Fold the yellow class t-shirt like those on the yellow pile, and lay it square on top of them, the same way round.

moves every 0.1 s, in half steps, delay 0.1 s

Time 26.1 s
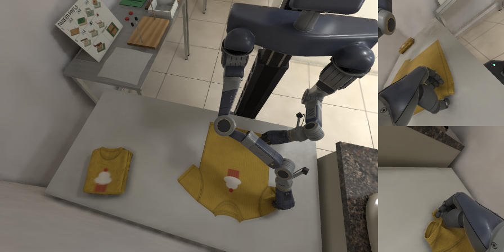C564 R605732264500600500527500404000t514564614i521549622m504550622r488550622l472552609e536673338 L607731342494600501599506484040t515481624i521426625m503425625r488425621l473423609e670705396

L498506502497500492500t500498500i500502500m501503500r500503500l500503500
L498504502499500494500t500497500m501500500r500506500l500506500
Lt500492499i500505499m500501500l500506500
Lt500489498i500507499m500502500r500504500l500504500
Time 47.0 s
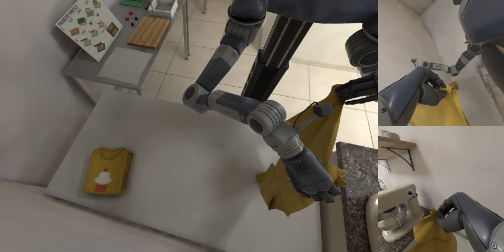C564 R585612266575563481499472404000t516542622i521557625m504557625r488554622l473555609e505636349 L622612338432571518573567513000t515458623i522444625m504444625r488449621l472446609e705652370

R484452498500502488500 L501454492506496513500
R486460498499502490500 L501462494507496511500
R492476501 L500478498
hold
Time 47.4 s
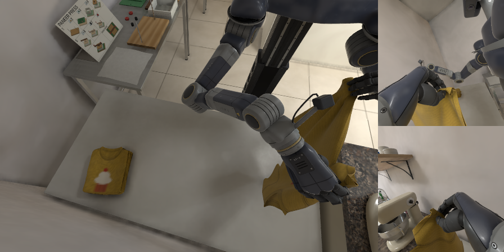C564 R582604265579557480496472404000t516542622i521557625m504557625r488554622l473555609e505633348 L622604336426565519568571518000t515458623i522444625m504444625r488449621l472446609e707650367

L497498504500500502500
R500500502
hold
hold
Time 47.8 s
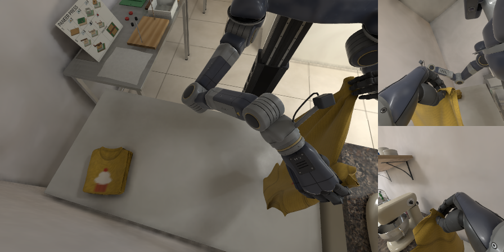C564 R582604265579557480496472404000t516542622i521557625m504557625r488554622l473555609e505633348 L622604336426564519567572518000t515458623i522444625m504444625r488449621l472446609e707650367

hold
hold
hold
hold
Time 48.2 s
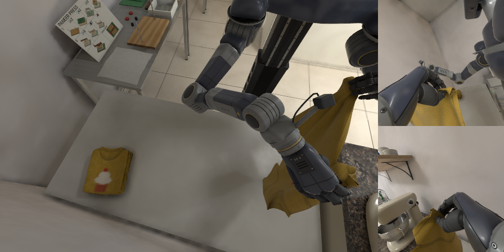C564 R582604265579557480496472404000t516542622i521557625m504557625r488554622l473555609e505633348 L622604336426564519567572518000t515458623i522444625m504444625r488449621l472446609e706650367

hold
hold
hold
hold
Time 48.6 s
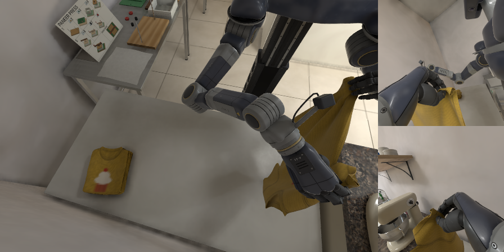C564 R582604265579557480496472404000t516542622i521557625m504557625r488554622l473555609e505633348 L622604336426564519567572518000t515458623i522444625m504444625r488449621l472446609e706650367

hold
hold
hold
hold
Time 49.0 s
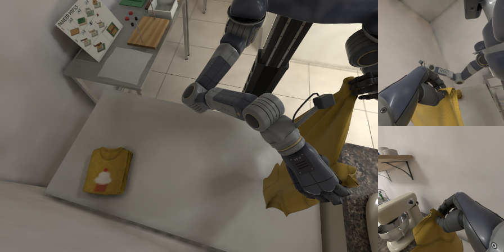C564 R582604265579557480496472404000t516542622i521557625m504557625r488554622l473555609e505633348 L622604336426564519567572518000t515458623i522444625m504444625r488449621l472446609e706650367

hold
hold
hold
hold
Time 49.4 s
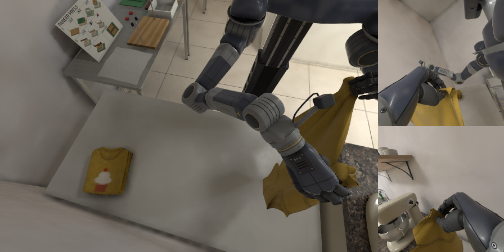C564 R582604265579557480496472404000t516542622i521557625m504557625r488554622l473555609e505633348 L622604336426564519567572518000t515458623i522444625m504444625r488449621l472446609e706650367

hold
hold
hold
hold
hold
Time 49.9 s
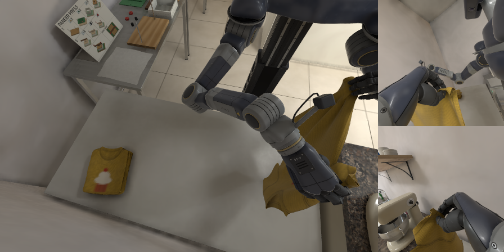C564 R582604265579557480496472404000t516542622i521557625m504557625r488554622l473555609e505633348 L622604336426564519567572518000t515458623i522444625m504444625r488449621l472446609e706650367

hold
hold
hold
hold
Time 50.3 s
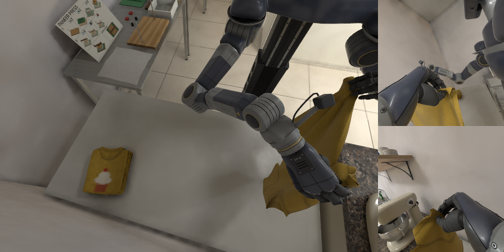C564 R582604265579557480496472404000t516542622i521557625m504557625r488554622l473555609e505633348 L622604336426564519567572518000t515458623i522444625m504444625r488449621l472446609e706650367

hold
hold
L500500502
R500498500 L500500498 B498499500
R501498496 L501500494 B497499500
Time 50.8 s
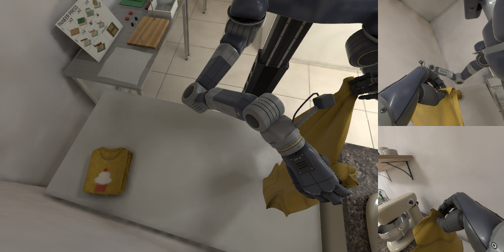C564 R582604265579557480496472404000t516542622i521557625m504557625r488554622l473555609e505633348 L622604336426564519567572518000t515458623i522444625m504444625r488449621l472446609e706650367

R499498494 L499498494 B495498500
R499498490 L499498492 B493497500
R500498486 L502498488 B492497500
R500496484 L500498484 B491497500
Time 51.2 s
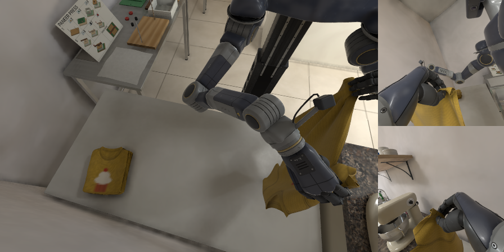C564 R582604265579558480496472404000t516542622i521557625m504557625r488554622l473555609e506632349 L622604336426564519567572518000t515458623i522444625m504444625r488449621l472446609e706649369

R501498480 L501500480 B489496500
R503498478 L503500476 B488495500
R503496478 L503498478 B488495500
R501498476 L501498476 B487495500
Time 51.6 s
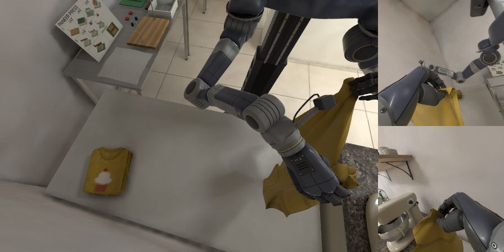C564 R583604265579558480496472404000t516542622i521557625m504557625r488554622l473555609e507631351 L622604336426564520567572518000t515458623i522444625m504444625r488449621l472446609e706648370

R500500472 L502498472 B486494500
R502498472 L502498472 B485494500
R502498474e512484488 L502498474 B485494500
R502498474e512484488 L502498474 B485494500
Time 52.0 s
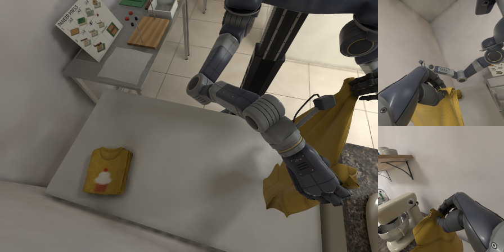C564 R582604265579557480496472404000t516542622i521557625m504557625r488554622l473555609e510627356 L622604336426564520567572518000t515458623i522444625m504444625r488449621l472446609e706646373

R502498472e516486486 L502500472 B486494501
R502498472 L502500472 B486495500
R502500474 L502498474 B486495500
R503498476 L501498476 B487495500
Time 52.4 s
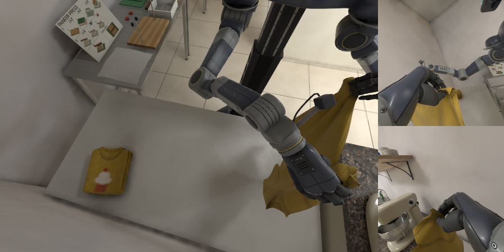C564 R582604265579558480496472404000t516542622i521557625m504557625r488554622l473555609e512625359 L622604336426564519567572518000t515458623i522444625m504444625r488449621l472446609e705645375

R503496480 L503498478 B488495500
R499498482 L501498482 B489496500
R499498482 L500500484 B491496500
R502498484 L500500484 B492496500
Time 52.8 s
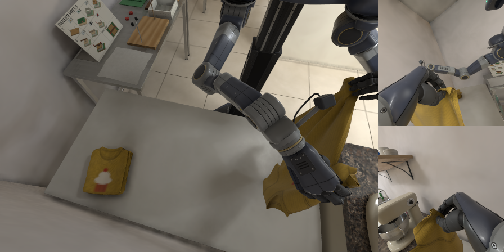C564 R582604265579558480496472404000t516542622i521557625m504557625r488554622l473555609e515622362 L622604336426564520567572518000t515458623i522444625m504444625r488449621l472446609e704643378

R500500488 L500498488 B493497500
R497498493 L499498492 B495498500
R500496498 B497499500
R500498500 L500500500 B498499500
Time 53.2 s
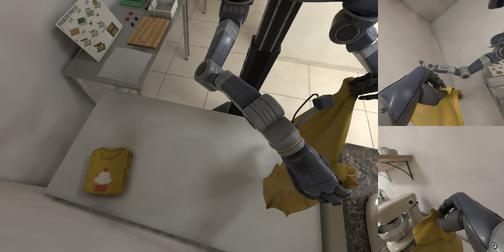C564 R582604265579558480496472404000t516542622i521557625m504557625r488554622l473555609e517621364 L622604336426564519567572518000t515458623i522444625m504444625r488449621l472446609e704642379

hold
L498498502
R497498504
hold
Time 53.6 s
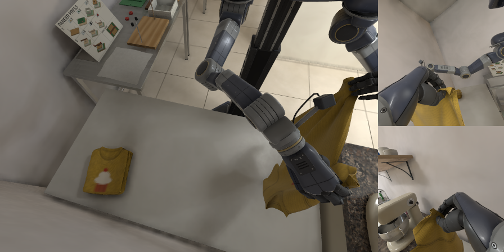C564 R582604265579557480496472404000t516542622i521557625m504557625r488554622l473555609e517620364 L622604336426564519567572518000t515458623i522444625m504444625r488449621l472446609e703642380

hold
hold
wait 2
R482500510 L484502510502498500500
R469502518500500502500 L471506518
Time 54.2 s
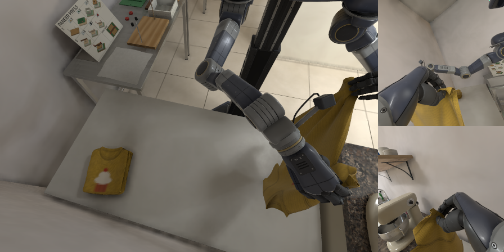C564 R582604265579558480496472404000t516542622i521557625m504557625r488554622l473555609e517620364 L622604336426564519567572518000t515458623i522444625m504444625r488449621l472446609e703642380

R462504523 L464510523504498501500
R458508522502500502500 L462512523504496501500
R458516522501500504500 L462518523504494501500
R460524523499500506500 L460526523506494499500
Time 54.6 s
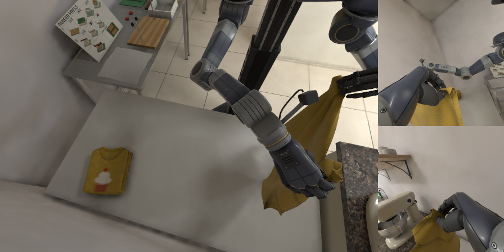C564 R574605269578559480496472404000t516542622i521557625m504557625r488554622l473555609e511624368 L614607340425563519566572522000t515458623i522444625m504444625r488449621l472446609e702645382

R458534524499498506500 L458534522506494499500
R458540524501498506500 L458540524506494499500t502491497
R460542525501500506500e474524527 L460542527507494497500
R464542527501498506500 L460544529507494497500
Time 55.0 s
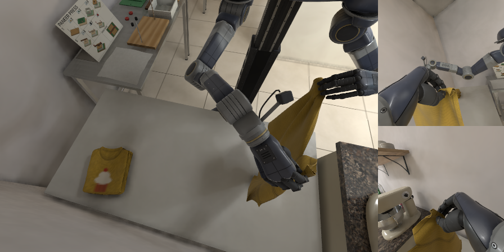C564 R566613273576562480498472404000t516542622i521557625m504557625r488554622l473555609e507629372 L606614344425563519566570528000t515458623i522444625m504444625r488449621l472446609e700649385

R467538532499498506500 L461544533505496497500
R473534533499498508500 L462546537503496494500
R477532535501498508500 L464548539501496492500
R479532535501498508500 L466550542501496492500
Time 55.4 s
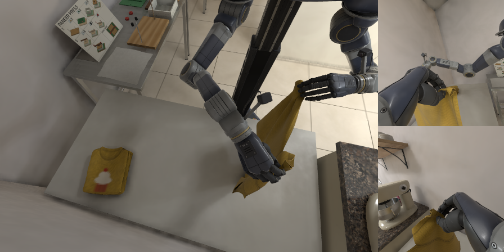C564 R558622279572566481500472404000t516542622i521557625m504557625r488554622l473555609e502636379 L597625351426564519567567533000t515458623i522444625m504444625r488449621l472446609e697655392

R479532535501498508500 L466550544501496492500
R479530535501498508500 L464550543501498492500
R477532535501498508500 L462550541499498490500
R477534535501498508500 L462550539499498490500
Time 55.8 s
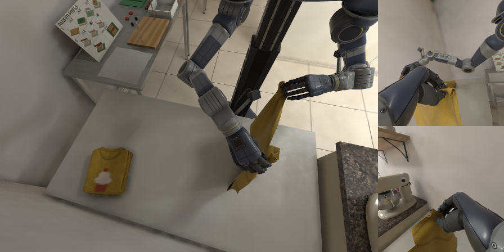C564 R553629287568571482503473404000t516542622i521557625m504557625r488554622l473555609e499641386 L589636360429568518569563536000t514458623i522444625m504444625r488448621l472446609e694659399

R477534533499498508500 L462550537497498490500
R475534531499496506500e488518531 L462548537497500490500
R475532531501496506500 L463548535498500488500
R476532529501498508500 L461548535496500487500
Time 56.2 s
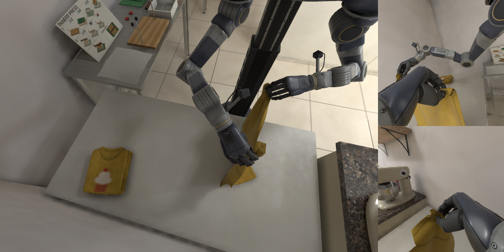C564 R547638294564575483506473404000t516542622i521557625m504557625r488554622l473555609e495647395 L579649368436575517575556536000t514458623i522444625m504444625r488448621l472446609e692661401

R476532527501498508500 L461548533495500489500
R476532527501498506500 L464546529497500490500
R476530525501498506500 L464544527495500489500
R477528523501498506500 L464544525495502489500e456530512
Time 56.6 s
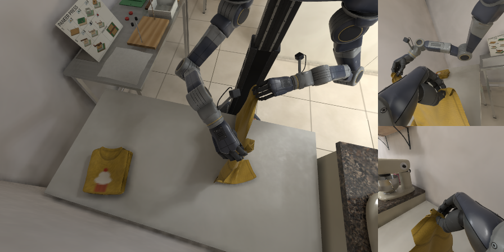C564 R542645300561578484509474404000t516542622i521557625m504557625r488554622l473555609e495651399 L572659374441579516579551534000t514458623i522444625m504444625r488448621l472446609e688664400

R477528521499500506500 L467540522495504489500l500501500e454530514
R479528519499500506500 L469536520493504489500
R479526517501498506500 L471534520495502489500e460520508
R480524515501498506500 L473532518495502491500e460520514
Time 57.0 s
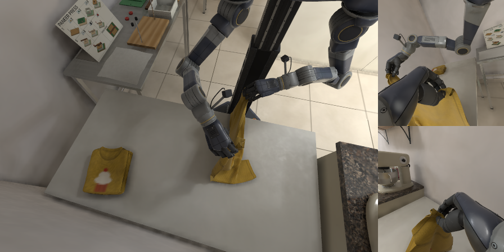C564 R537652304557580484510474404000t516542622i521557625m504557625r488554622l473555609e495654405 L564668379449585514583546530000t514458623i522444625m504444625r488448621l472447609e679670402

R482520514 L476528515495502493500e466516511
R486516512501500504500 L480524511497502493500e473512504
R493510507 L489514507499502496500e484506500
L497502504
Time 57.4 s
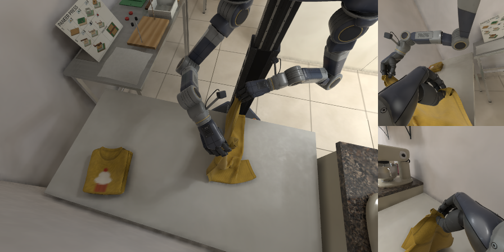C564 R532657307555583486512475404000t516542622i521557625m504557625r488554622l473555609e495656408 L558675382454588512587541528000t514458623i522444625m504444625r488448621l472447609e672674404

R502498502
hold
hold
hold
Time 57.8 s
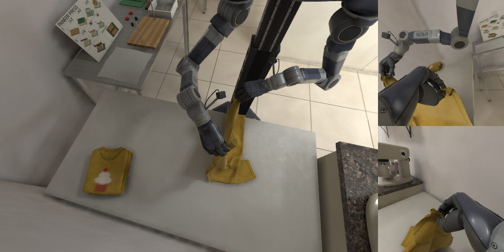C564 R532657307554583486512476404000t516542622i521557625m504557625r488554622l473555609e495656409 L558676382455588512587541527000t515458623i522444625m504444625r488448621l472447609e671674404

hold
R502496502 L504500503
hold
hold
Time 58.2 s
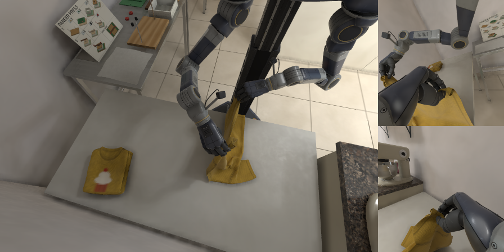C564 R532657307554583486512476404000t516542622i521557625m504557625r488554622l473555609e495656408 L558676382455588512587541527000t515458623i522444625m504444625r488448621l472447609e671674404

hold
hold
hold
hold
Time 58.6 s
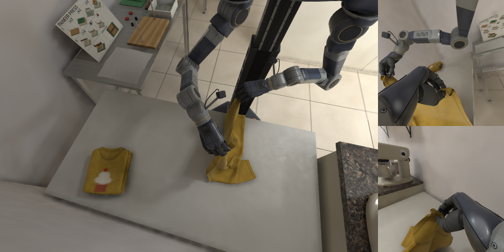C564 R532657307554583486512476404000t516542622i521557625m504557625r488554622l473555609e495656408 L558676382455588512587541527000t515458623i522444625m504444625r488448621l472447609e671674403

hold
hold
hold
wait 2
R489504505500498502500 L485506506499502496500
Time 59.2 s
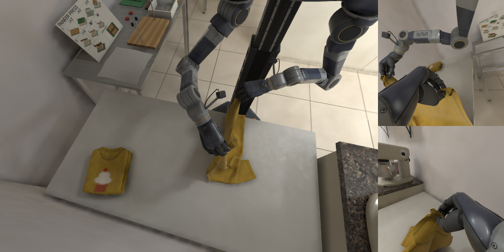C564 R532657307554583486512476404000t516542622i521557625m504557625r488554622l473555609e495656408 L558676382455588512587541527000t515458623i522444625m504444625r488448621l472447609e671674403

R475508507499498504500 L466512509497504493500e443520520
R464514509499500506500 L454518512493504491500
R458520512501500506500 L450524513493506489500
R456524514501498506500 L445530516494506487500
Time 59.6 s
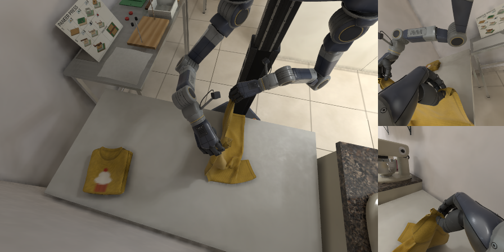C564 R526660308551585486514476404000t516542622i521557625m504557625r488554622l473555609e494656410 L550679383460591510590537524000t515458623i522444625m504444625r488448621l472447609e661677406

R456528514501498508500 L445534516494506487500
R456534514501498508500e492498515 L447540517494508487500
R453540516501498508500 L447544517493508489500
R455546516501498508500 L449550517493508489500
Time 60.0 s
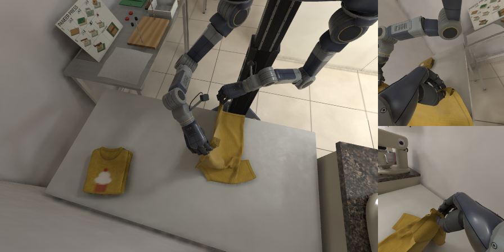C564 R513669312546588488517478404000t516542622i521557625m504557625r488554622l473555609e493657414 L536689387472596508595527516000t515458623i522444625m504444625r488448621l472447609e642679410

R457548516501498508500 L451554515493510489500
R458548514503498510500 L454552514492510487500
R458548514502498512500 L456548514492510487500t502490496
R462544513500498512500 L460546514494510487500
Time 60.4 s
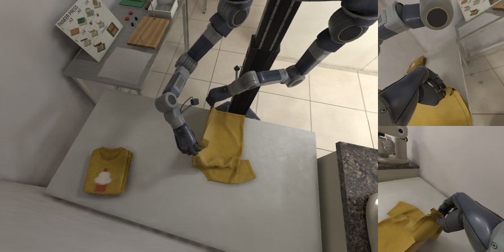C564 R503680315540591490520480404000t516542622i521557625m504557625r488554622l473555609e494658417 L525702390482598505598517507000t515458623i522444625m504444625r488448621l472447609e630677413

R466540511501496510500 L464542513496510487500
R473536508501496510500 L470536510495510489500
R479530507501498508500 L477528509495508493500
R489516505 L487514504497504495500e479492507
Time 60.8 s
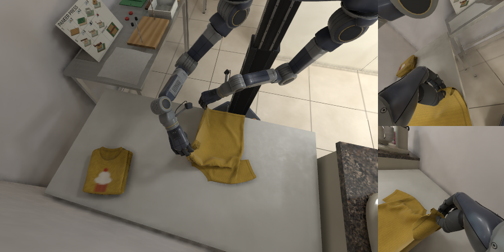C564 R496688316534593491524482405000t516542622i521557625m504557625r488554622l473555609e494658417 L519710392491600503600509500000t515458623i522444625m504444625r488448621l472447609e622675413

L498502502e489496507
R504496503500500502500 Le497498504
hold
hold
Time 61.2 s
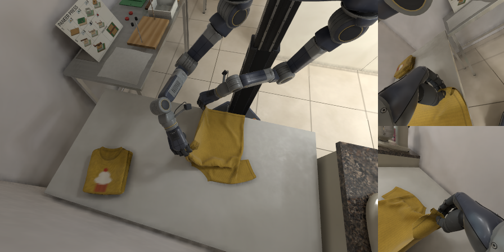C564 R495689317533594491524483404000t516542622i521557625m504557625r488554622l473555609e494658417 L518711392492600502600508499000t515458623i522444625m504444625r488449621l472447609e620674414

L502500500
hold
R502498500
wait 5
R504514501501500504500e496498501 L500512502500502500500
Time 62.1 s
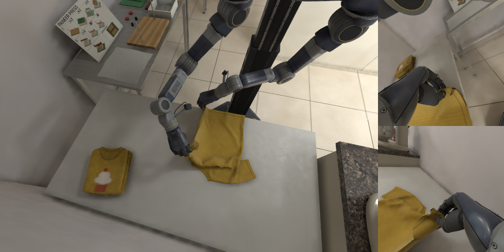C564 R495689317533594491524483404000t516542622i521557625m504557625r488554622l473555609e494658417 L518711392492600502600508499000t515458623i522444625m504444625r488449621l472447609e620674414

R504528501503500510500 L496526501498504498500
R502534498502500512500 L496532501499506496500
R507534497504500513500 L498528502499508496500
R519528495504500513500 L502522500498506498500
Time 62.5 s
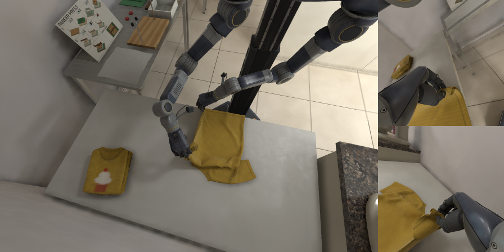C564 R495696316526596493525486404000t516542622i521557625m504557625r488554622l473555609e494659417 L517717392495600501600505495000t515458623i522444625m504444624r488449621l472447609e618674414

R531522492502500512500 L508516499498506498500
R548518487502500512500 L514512498499506496500
R561516484502500512500 L514510498499506496500
R563522485503500510500 L515512496
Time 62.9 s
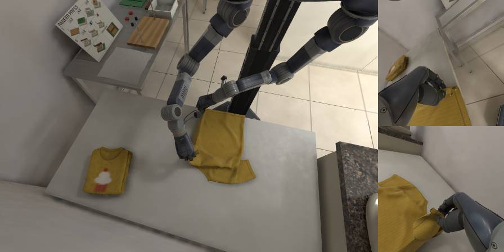C564 R501701314518598495526491404000t516542622i521557625m504557625r488554622l473555609e496660416 L518720392497600501600503491000t515458623i522444625m504444624r488449621l472447609e618674413

R557526484503500510500 L517512496500504498500
R553530485501500510500e512502486 L517512496500506498500
R548536487501500510500e512502486 L514514498498504498500
R542540490503500508500 L514514498498502498500
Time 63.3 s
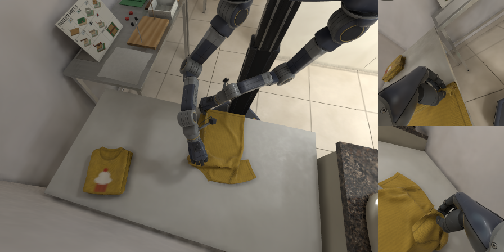C564 R514708310509600497527495404000t516542622i521557625m504556625r488554622l473555609e500662413 L521723390499600500599501487000t515458623i522444625m504444624r488449621l472447609e619674412

R538540491501500508500 L514512498500504498500
R529540492501500508500 L512512498
R525542493501500506500 L510512499
R521540495 L508510499500502500500
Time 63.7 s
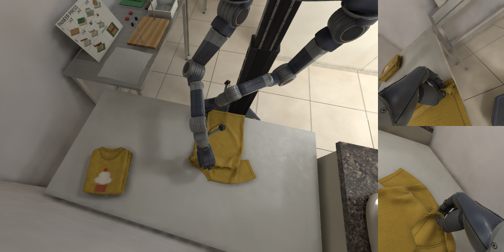C564 R521716308504600499527498404000t516542622i521557625m504556625r488554622l473555609e503663410 L524726390500600500599500485000t515458623i522444625m504444624r488449621l472447609e620675412

R519538497499500504500 L506508499
R514534498501500504500 L506508501
R510528499501500504500 L506506501
R506516501
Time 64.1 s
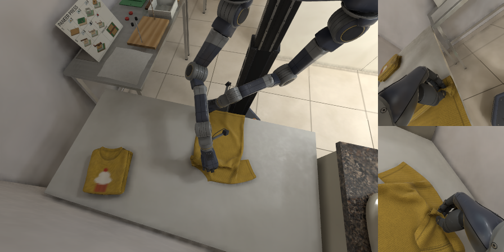C564 R524725307501600500527500404000t516542622i521557625m504556625r488554622l473555609e506664408 L525728389500600500599500484000t515458623i522444625m504444624r488449621l472447609e621675411

hold
L502500502
hold
hold
R496498501
